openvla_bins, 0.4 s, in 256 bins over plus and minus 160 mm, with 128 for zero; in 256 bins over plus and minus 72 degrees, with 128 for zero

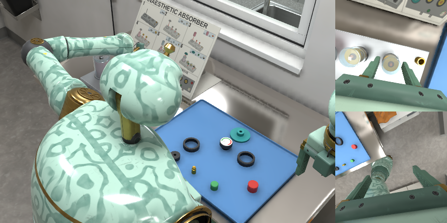R 311 154 785, 0 76 65, 55 55 -63, 110. L -119 -98 1506, 18 62 77, 70 46 -54, 58. Base. Camera 993, 0 -75 -66

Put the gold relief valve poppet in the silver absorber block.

128 128 128 128 128 128 255 129 105 105 128 128 128 134 128 128 128
